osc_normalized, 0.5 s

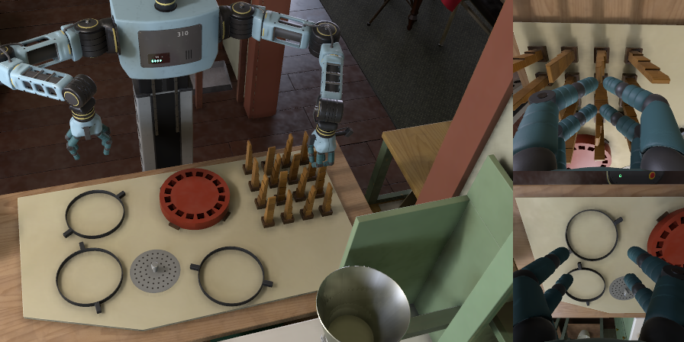R 393 -290 1139, 0 0 -100, 0 100 0, 65, tips 19 -40 131, 19 41 131, -19 41 131, -19 -40 131. L 507 382 1041, -1 0 -100, 100 0 -1, 4, tips 19 13 129, 19 -8 127, -19 -9 128, -19 9 128. Base. Camera 1637 -260 2455, -61 24 -76, 28 96 7

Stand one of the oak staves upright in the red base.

[-0.002, -0.001, 0.001, 0.000, 0.000, 0.000, -0.15, 0.000, 0.000, 0.000, 0.000, 0.000, 0.000, 0.000, 0.000, 0.000, 0.000, 0.000, 0.000, 0.004, 0.007, -0.042, 0.003, -0.010, 0.028, 0.71, 0.000, -0.027, -0.001, 0.000, 0.037, -0.002, 0.000, 0.037, -0.002, 0.000, -0.037, -0.002, 0.000, 0.000, 0.000]
